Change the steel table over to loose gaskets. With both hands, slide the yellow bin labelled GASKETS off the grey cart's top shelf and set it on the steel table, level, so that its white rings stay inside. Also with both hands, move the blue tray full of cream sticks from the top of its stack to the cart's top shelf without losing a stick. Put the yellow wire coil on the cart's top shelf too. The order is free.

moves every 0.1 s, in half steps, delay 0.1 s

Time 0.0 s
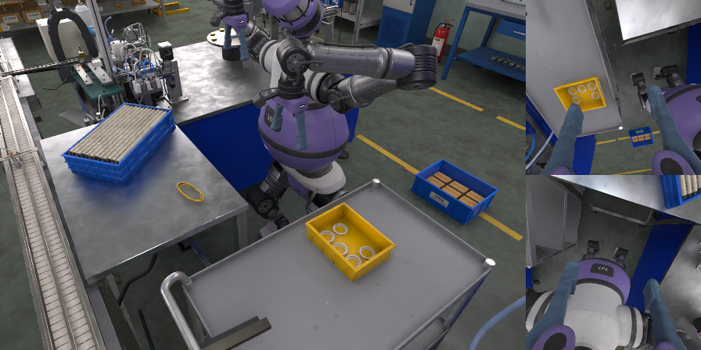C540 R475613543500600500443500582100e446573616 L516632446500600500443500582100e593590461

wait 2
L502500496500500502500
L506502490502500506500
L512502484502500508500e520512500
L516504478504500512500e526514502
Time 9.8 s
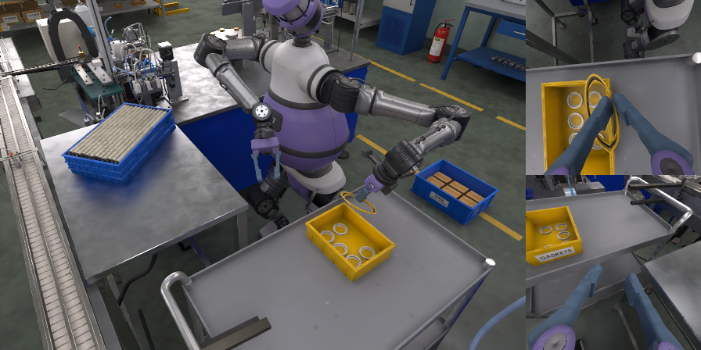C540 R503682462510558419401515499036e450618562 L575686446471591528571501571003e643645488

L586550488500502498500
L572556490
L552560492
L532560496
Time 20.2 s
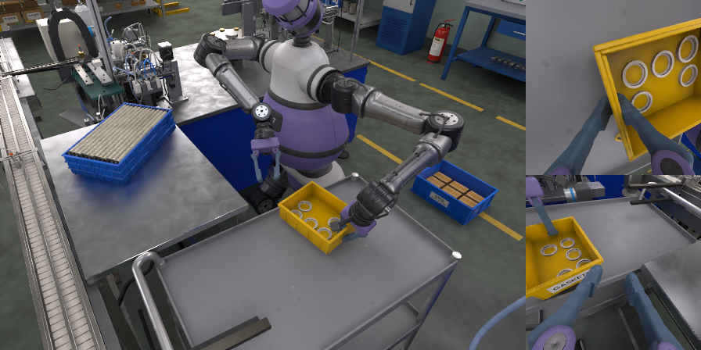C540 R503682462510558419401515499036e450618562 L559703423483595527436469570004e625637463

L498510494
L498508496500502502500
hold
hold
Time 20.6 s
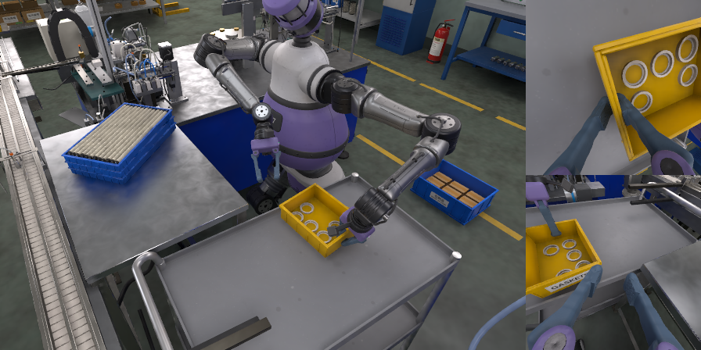C540 R503682461510558419401515499036e450618562 L558706421484594529439468573004e623638460

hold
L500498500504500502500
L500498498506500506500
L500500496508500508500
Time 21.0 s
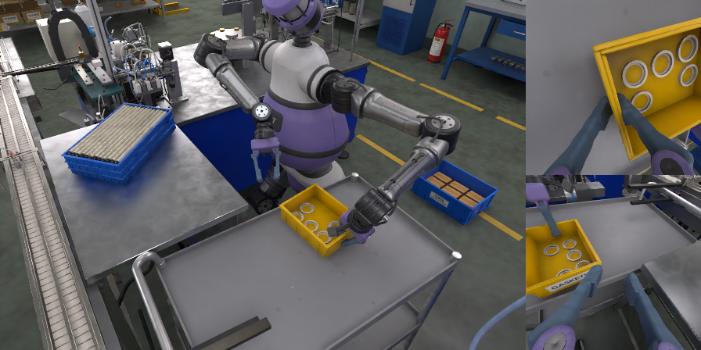C540 R503682462510558419401515499036e450618562 L558706421483594529440467572004e623638460

L498500496510502510500
L494498502510502508500
L490498508510500506500
L484500518
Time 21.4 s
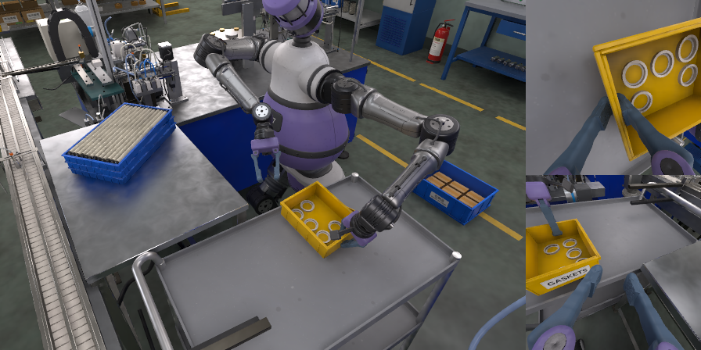C540 R503682461510558419401515499036e450618562 L557706421478591536443458571004e622638459

L476498526502498502500
L472496534498494500500
L474494540496488496500
L480490542494480494500
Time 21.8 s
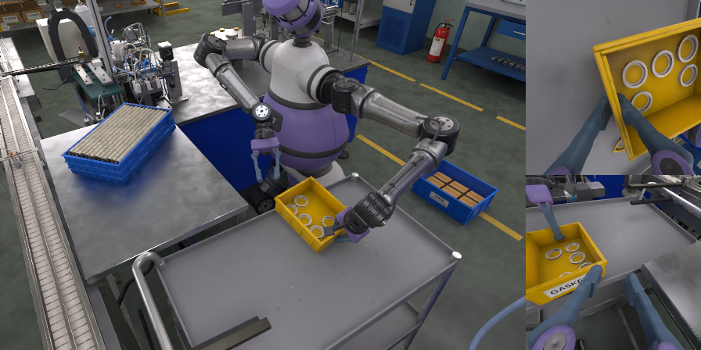C540 R503682461510558419401515499036e450618562 L553706426476590536441457569004e622638460

L484488540494474494500e524498522
L492488536494470494500e526500526
L498488532496468494500
L502488530498466494500
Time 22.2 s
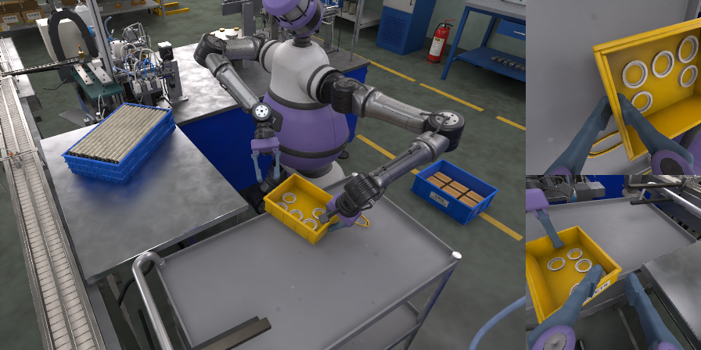C540 R503682461510558419401515499036e450618562 L549704435476593526427465558003e627637465

L502490530498464494500
L502494530500464496500
L502496528500466498500
L502496524500468498500
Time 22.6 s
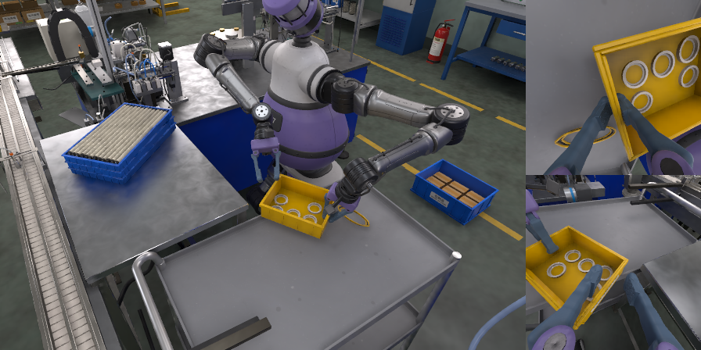C540 R503682461510558419401515499036e450618562 L549702441474595517412469537003e632635471

L500496522500474498500
L500496516502482500500
L500498510502488500500
hold
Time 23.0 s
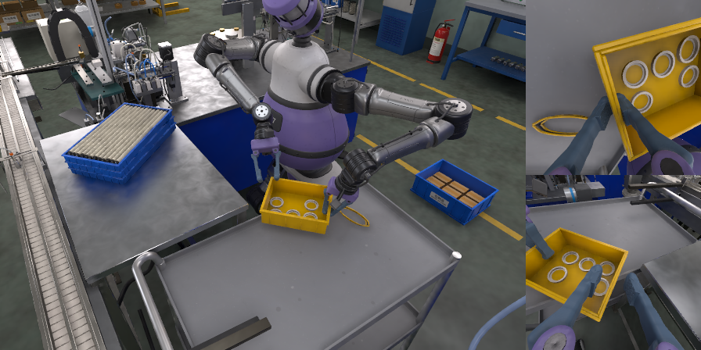C540 R503682462510558419401515499036e450618562 L550701446473596511406471519003e635633475

hold
L500498502500500502500
hold
L500500500
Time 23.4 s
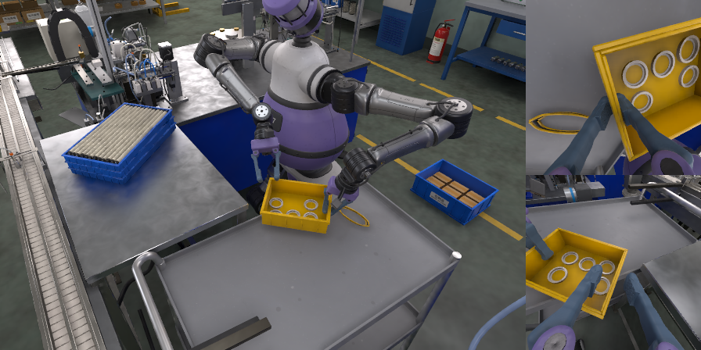C540 R503682461510558419401515499036e450618562 L550701447472596511406471516003e635633475

R500502500 Le500508500
R500508500
R500516500
R500530502
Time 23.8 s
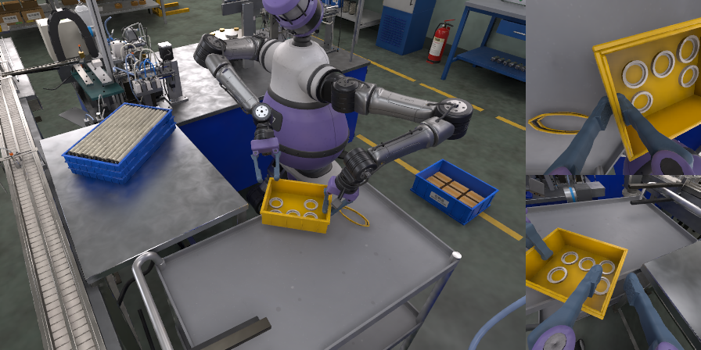C540 R503683461510558419401515499036e450618562 L550701447472595511406471516003e636634475

R500542502e490546496
R502548500e486566496
R500546500
R500534500
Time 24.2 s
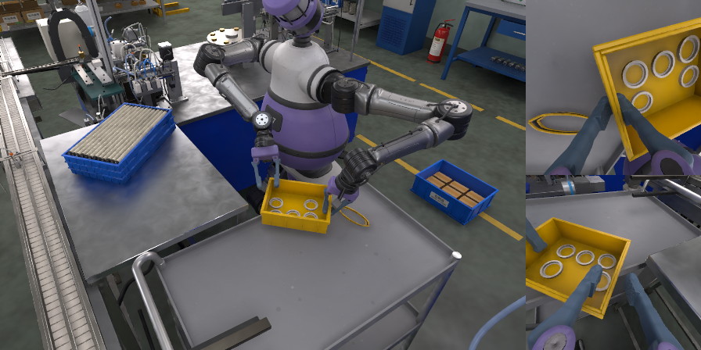C540 R503691462510558419401515499036e448628561 L550702447472595511406471516003e636634475

R500520500
R500510502
R500504502
hold
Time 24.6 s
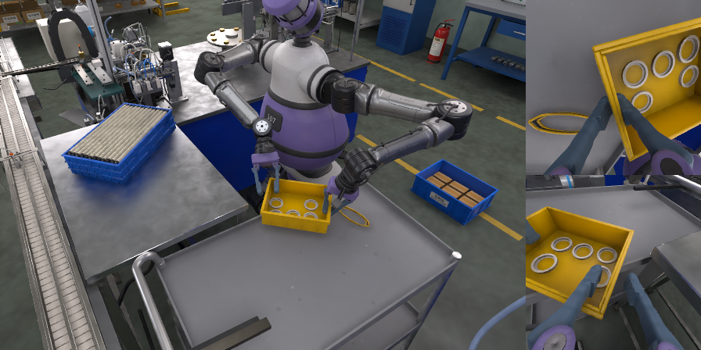C540 R503696462510558419401515499036e448633561 L550702447472595511406471516003e636634475

R500500500500500500464 L500498500
hold
hold
hold
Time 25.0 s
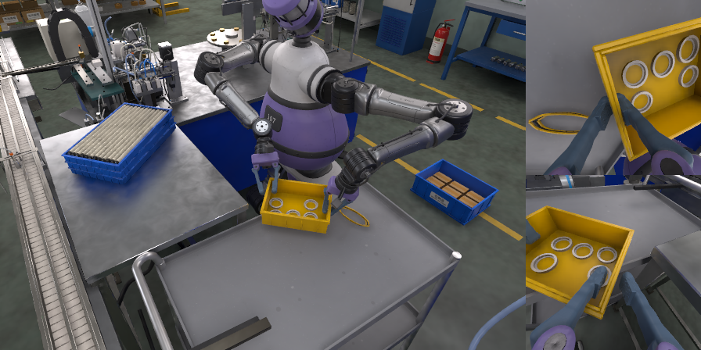C540 R503696462510558419401515499010e448633561 L550701447472596511406471516003e636634475

hold
hold
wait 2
R498492500 L500492500498500500500
R498480500 L498482500
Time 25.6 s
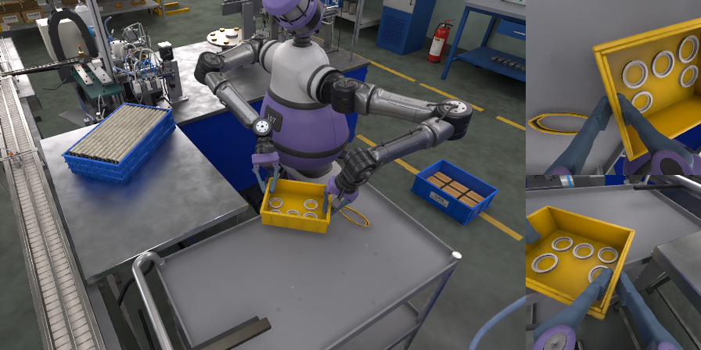C540 R503696462510558419401515499004e448633560 L549701447472596511406471516003e636634475

R494462502500502500500 L494464498498502502500
R488448504500504498500 L486446496498504502500
R476434508500506498500 L474432496498506500500
R464426512502510498500 L460428494500510502500
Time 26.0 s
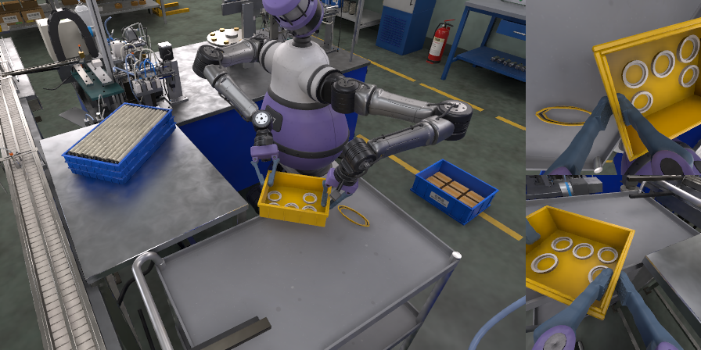C540 R501687462508557418401514501004e447627562 L547692446473596510406471518003e635634475

R452436516502514500500 L444438492500514502500
R442452518500518500500 L432452490498518502500
R432474522500522498500 L418472488498522502500
R426488524502524498500 L408488486500524502500
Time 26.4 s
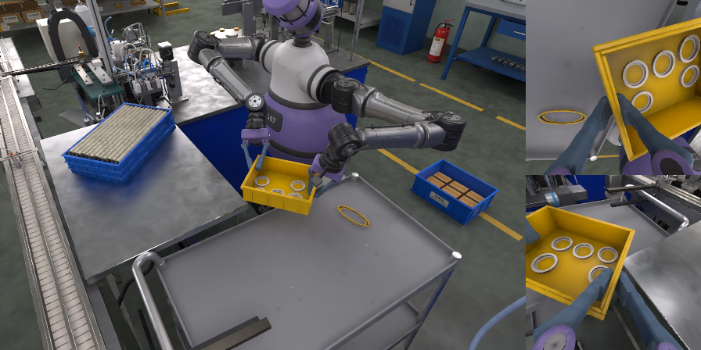C540 R490674466497557418402514513004e443617568 L534679445474596513409471530003e626636464

R424498524502524498500 L404498486500524502500
R424500524500524500500 L402500486498526502500
R424500524500526500500 L398500486498526502500
R424500522500526500500 L398500488500526502500
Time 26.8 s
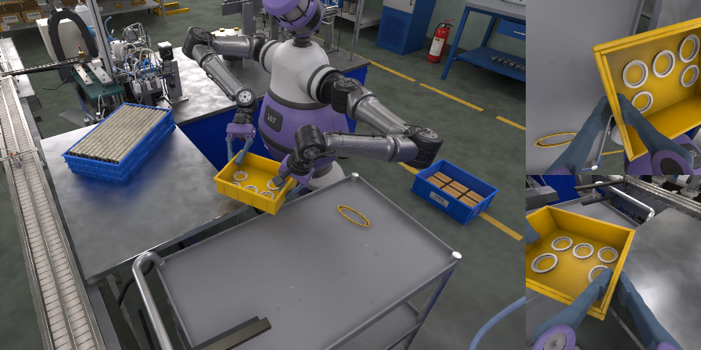C540 R474674471482557420406514531004e437615574 L513679442478596518416472547003e605640448

R426502522500524498500 L398502488500524502500e394506466
R428500522500524500500 L396502488498526502500e388498474
R428500520500526500500e490492516 L396500488498526502500
R430500520500526500500 L396500490500524502500
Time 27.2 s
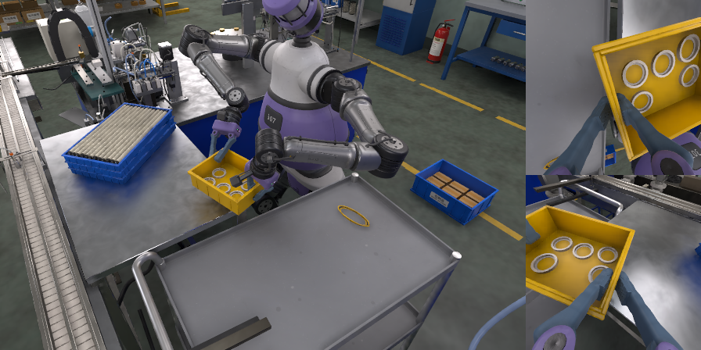C540 R457674476466557425414514549004e433615578 L490679440482596522427472562003e580641440

R432500518500524500500 L398502490500524504500
R436504516500522500500 L402506492500524504500
R448514512500518500500 L420514494498520502500
R462522510500514498500 L440522494498514502500
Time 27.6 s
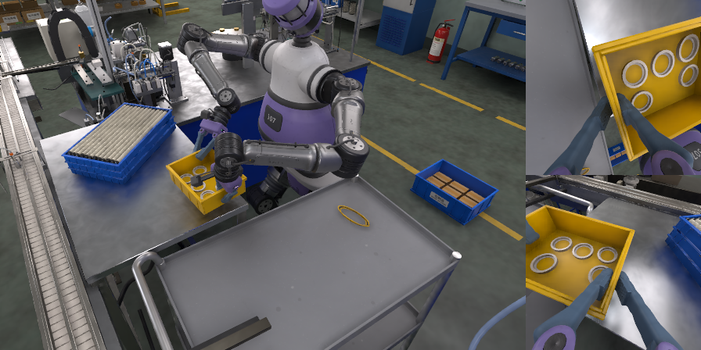C540 R443675479453558433425514564004e431614581 L468679438486596526440471574003e555642440

R478526506500508500500 L462528496500508502500
R490526502500504500500 L482528496500504502500
R498520500 L496520496
R502512500500500498526 L500514498498500502526
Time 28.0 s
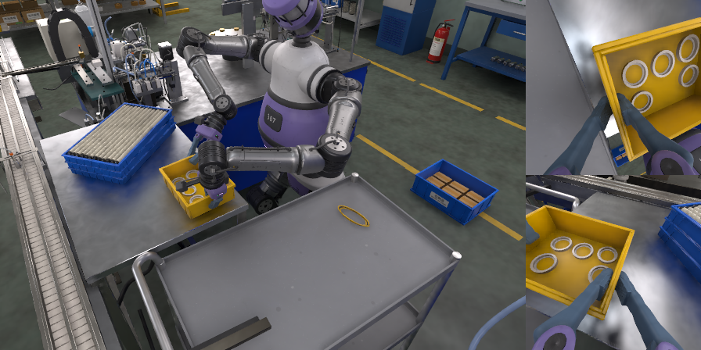C540 R438680480449557436429514569003e430618581 L461685437488596526444471578003e545643443

R502506502
hold
hold
hold
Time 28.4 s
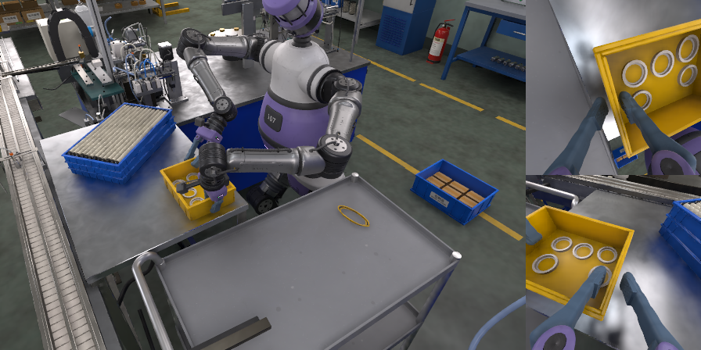C540 R438682481450558436429514569032e430619581 L461686437487596525444472578031e545644443

hold
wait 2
R500488500 L500490500
R498476500500500500497 L500478500
R490462504498500498500 L502458502
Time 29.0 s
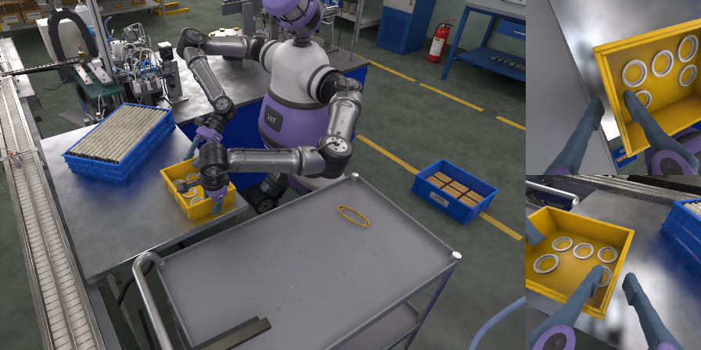C540 R438681480450558436429515569032e430618581 L461685437487596525444472578032e545644443

R480452510498502492493 L506444504500500498500
R460444520496506486500 L518432508498502498500
R440444528494510480496 L534434514494502496497
R424454534492512474500 L554454522490502494500e544474490
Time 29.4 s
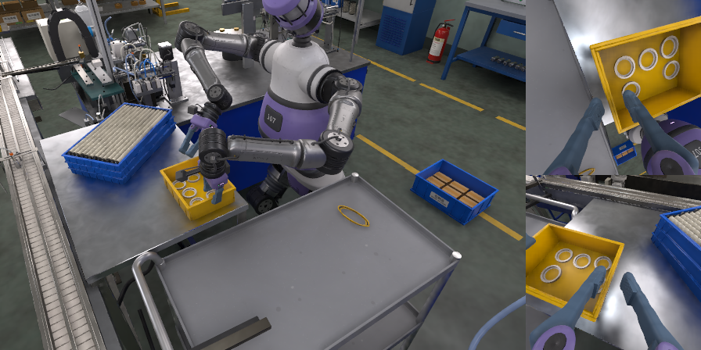C540 R433671483452560436431520570025e427613587 L463674438488596525444473578032e546639442

R412468538492514472497 L570480528488502494500
R404480542492514470500 L580510530488502494500
R402488544490514470496 L586532532488502492500
R400492544490514470500 L590546536488502492500
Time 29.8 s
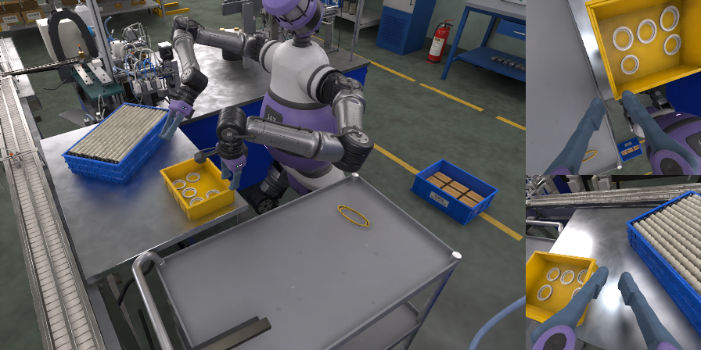C540 R415663491459565436445538574018e419614603 L477669444492598516444482581029e559637440

R402494544490514470497 L590550536488504492500
R402494544490514470500 L588556534488504490497
R402494544492512470500 L584562532488502490500
R400494544492512470500 L574570530488502492500
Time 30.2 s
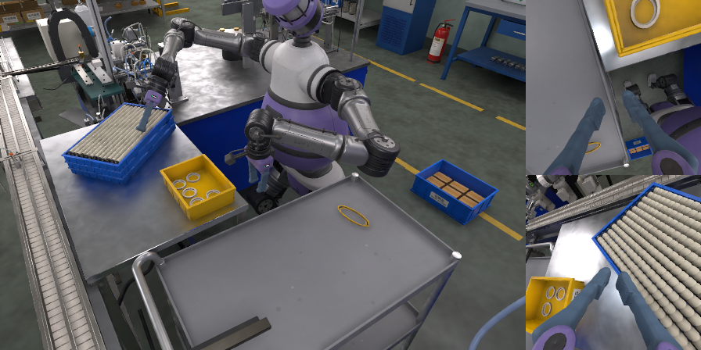C540 R393661501468569435464554576011e414620617 L497679451498600506445494583029e576640440

R400494542490514470496 L566578526488504492500e550508510
R402498542490514470500 L554582520490502492500
R404502544492514470495 L540582514492502494500
R404508542492514470500 L526572510494502496500
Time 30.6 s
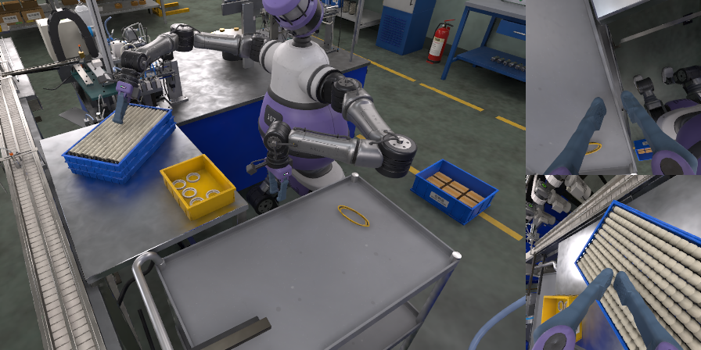C540 R371660511478571433485566574004e412627622 L512696457503600496447505584026e588643442

R406514540490514470500 L516558506496500498500
R414518536492514474500 L506540502498500500500
R426520532494512478500 L502524502500500500474
R448516522494508484500 L500510500
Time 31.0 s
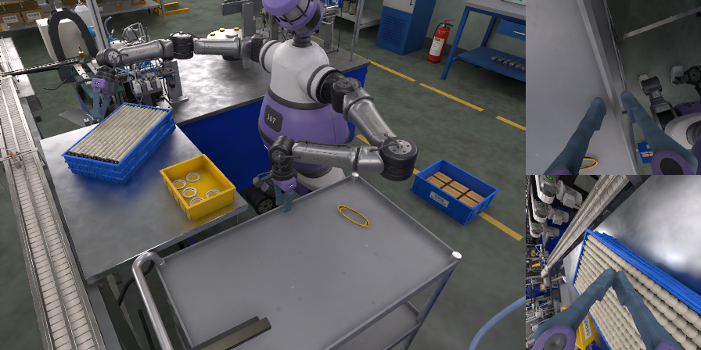C540 R350662520487570430509571570000e412633616 L516709459505600493447509585026e590646443

R466512514496506492500
R484504508500504496500
hold
R498498500
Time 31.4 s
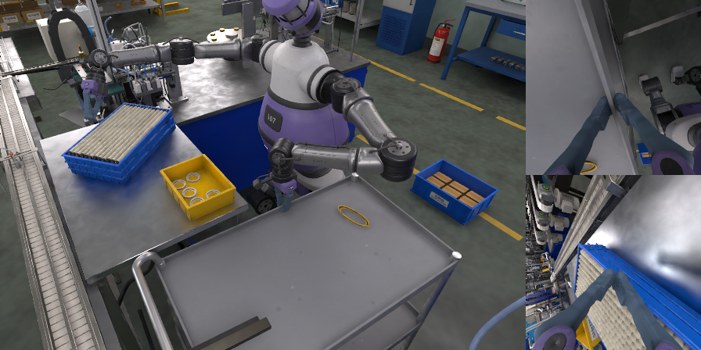C540 R342665523490569429518572567000e414635607 L516711458505600493447509584005e590646443

R498500500
hold
hold
hold
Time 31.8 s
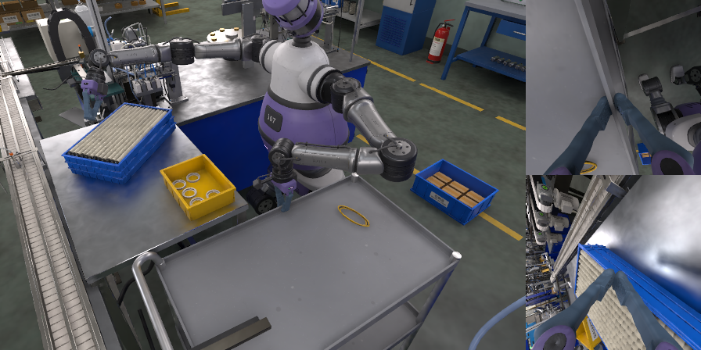C540 R342665523490570429518572567000e414635606 L516711458505600493447509584005e590646443

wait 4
L502498500
L508498496
L516498492
L524498484498498500500
L532498476498496500500
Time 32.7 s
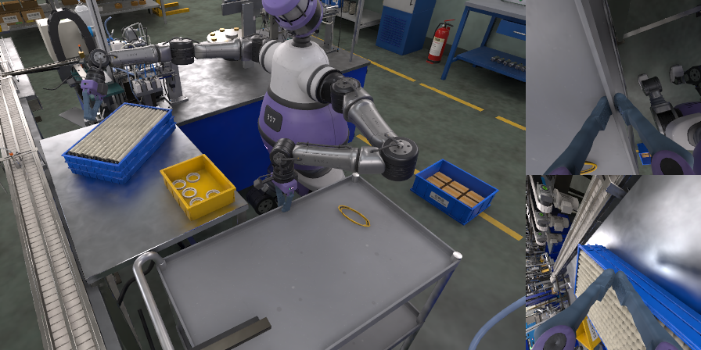C540 R342665523490570429518572567000e414635606 L517711458505600493447508585005e592646443

L534498472
L536498470498494498500
L536498474
L536498476498492498500
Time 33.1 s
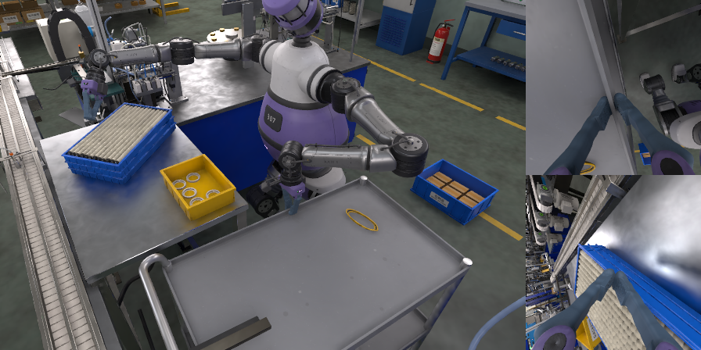C540 R342665523490570429518572567000e414635606 L523711455504600494447508584005e599644446

L534498480
L528498486
L520498492500492498500
L512498498
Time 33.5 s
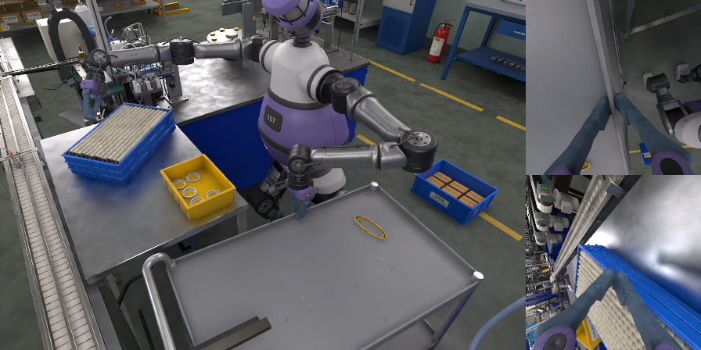C540 R342665523490570429518572567000e414635606 L528711450504600493446508584006e605643448

L508498500500494498500
hold
hold
L508498502500496498515
hold
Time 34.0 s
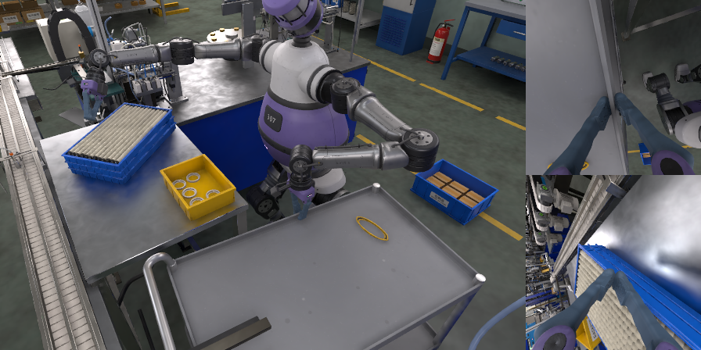C540 R342665523490570429518572568000e414635606 L529711450504600493445508583007e605642449

hold
L500500498
L498496498
L496490498502500504500
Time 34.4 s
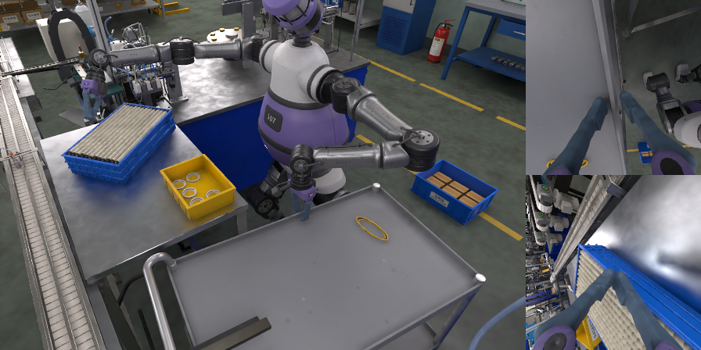C540 R342665523490570429518572567000e414635606 L530710450505600493444509582022e606642449

L486482494506504508500
L470476486512506512500
L450476478514510516500
L432478468516512520500
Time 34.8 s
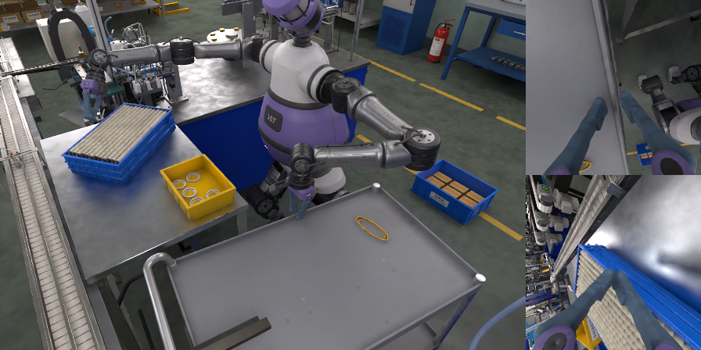C540 R342665523490570429518572567000e414635606 L525706448498600499446499584022e606642449

L418484462518512520500
L410488458516510518500
L408494456512508514500e426508474
L406498454508506510500
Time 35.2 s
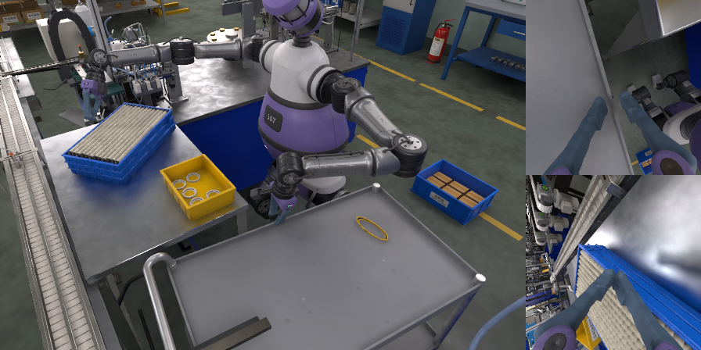C540 R342665523490570429518572567000e414635606 L506703439485598513455482587022e596644445

L406500452502502506500
L408504452500500504500
L408504450
L410506452
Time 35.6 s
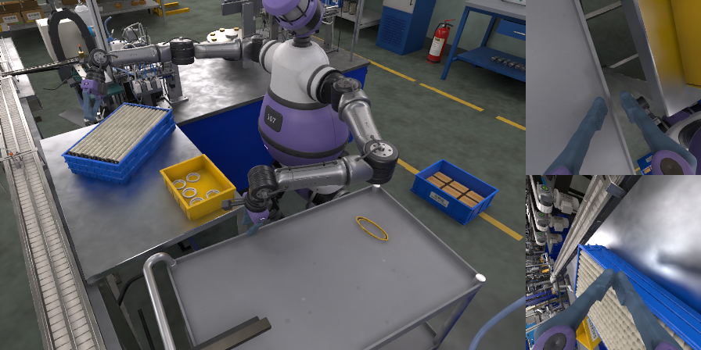C540 R342665523490570429518572567000e414635606 L486703429481597517458477588022e576647440

L414510454e400502504
L422516458
L436520466
L452522476
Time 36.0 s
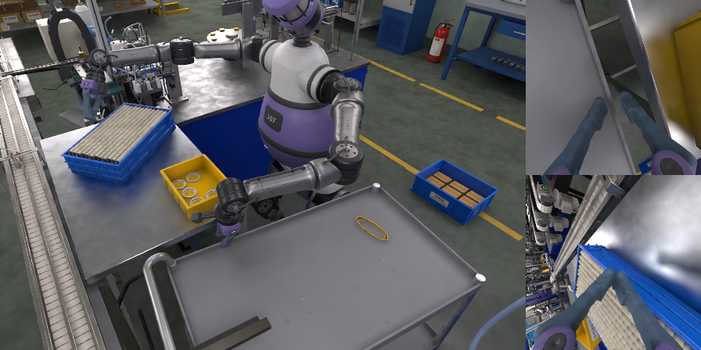C540 R342665523490570429518572567000e414635606 L467705419481597517458477588022e554648441

L470522484
L484518490
L494512494
hold
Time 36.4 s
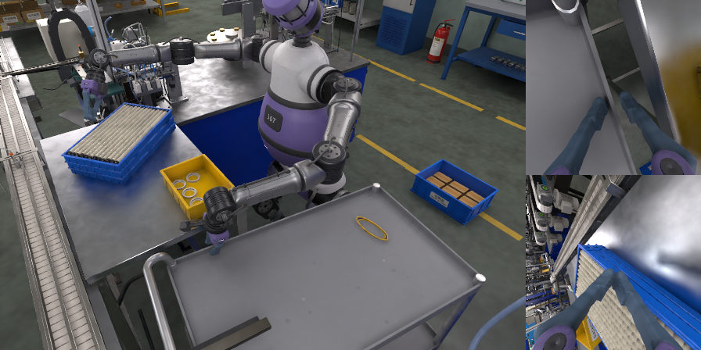C540 R342665523490570429518572567000e414635606 L461709416481597516458477588022e543650444

hold
L500500500
L500500500500500500478
hold
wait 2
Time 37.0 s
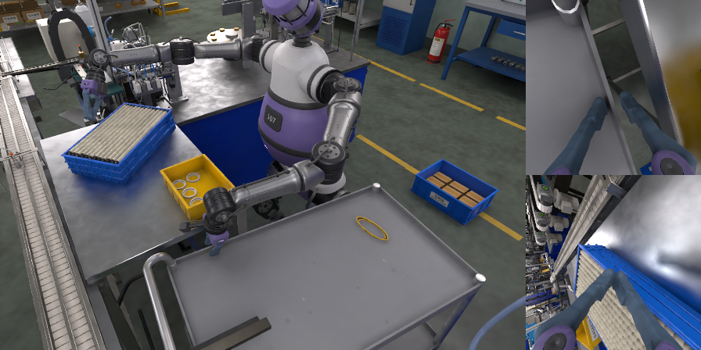C540 R342665523490570429518572567000e414635606 L461710416481597516458477588021e543651444

hold
hold
L500500502500500500500
L502498498500498500500
L508498494
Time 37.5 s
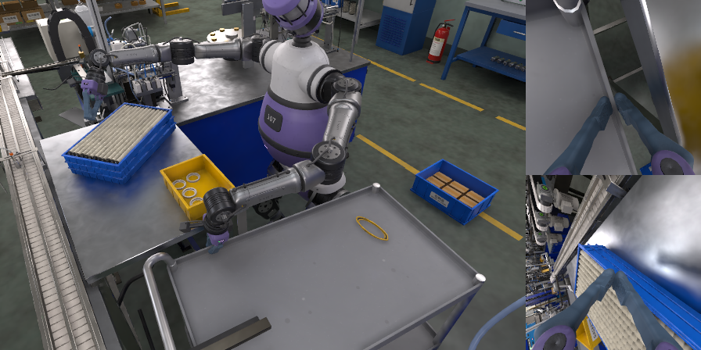C540 R342665523490570429518572567000e414635606 L461710416481597515457478588006e543651444

L514498488500494500500
L524498480500492500500
L532498474500488500500
L536498470502486500500
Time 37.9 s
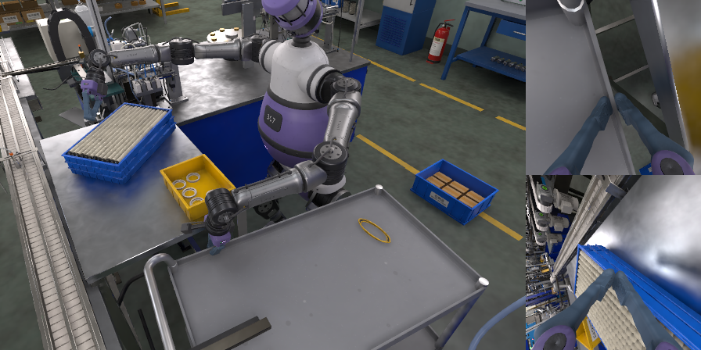C540 R342665523490570429518572567000e414635606 L463710414480597515456478587006e545651443

L536498470502486500500
L532498474500486500500
L528500480502486498500
L532500478
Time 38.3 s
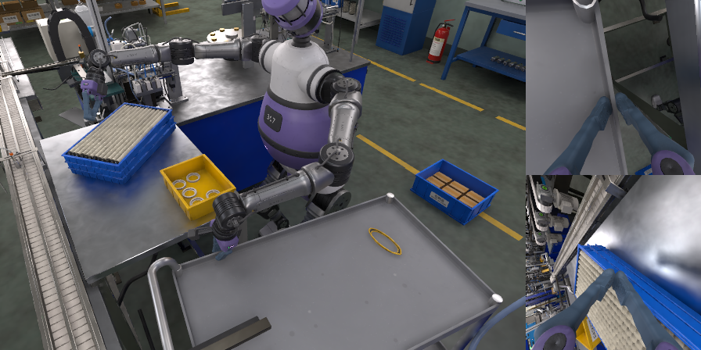C540 R342665523490570429518572567000e414635606 L467710410479597514451477584007e549651442

L536500476500488498500
hold
L522500490
hold
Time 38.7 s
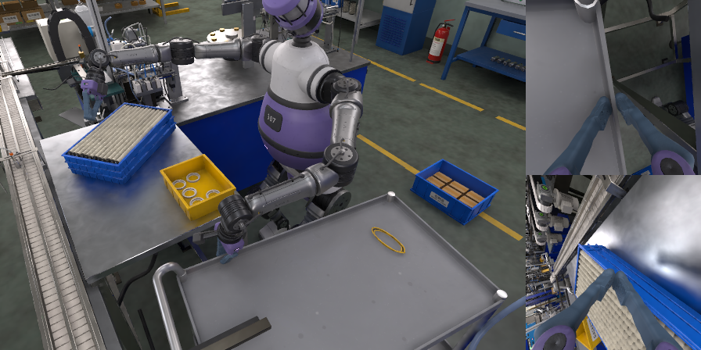C540 R342665523490570429518572567000e414635606 L471710407478597512448478582008e551651442

hold
L506500498
L506500498502496498516
hold
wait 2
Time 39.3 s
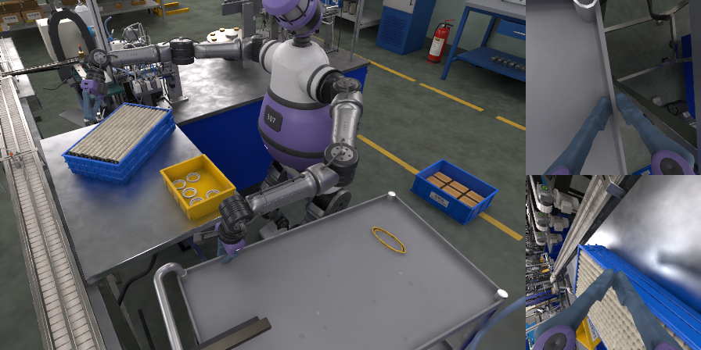C540 R342665523490570429518572567000e414635606 L471710407479597513448478582009e551651442

hold
hold
L500494500
L502486498498500500500
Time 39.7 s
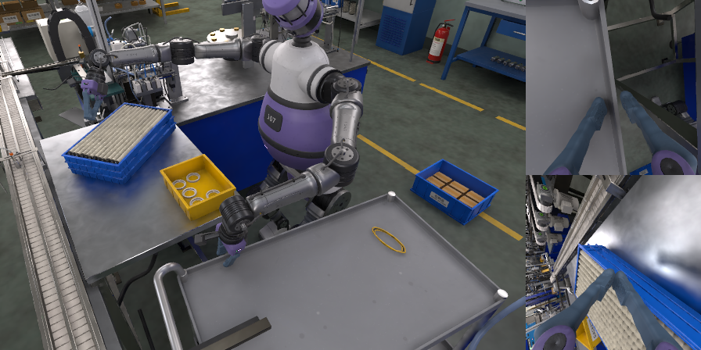C540 R342665523490570429518572567000e414635606 L472710407479597513446478581024e552651442

L510476494496500500500
L522468488494500498500e524478494
L542464478492500498500e540476492
L560464472490502498500e556478492
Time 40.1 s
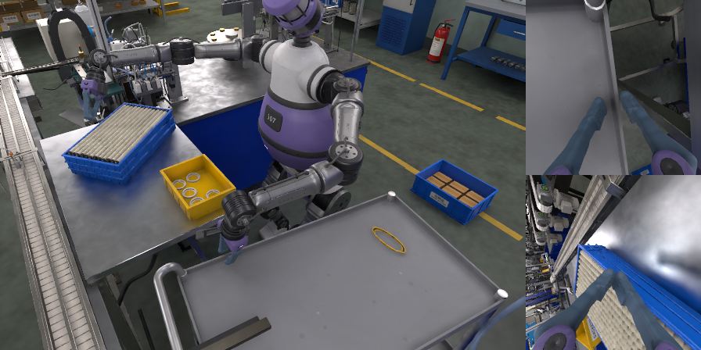C540 R342665523490570429518572567000e414635606 L474705406479597510446480582024e555648441

L578468466488502498500
L590478464488502498500
L596486462490502498500
L598494460490502498500
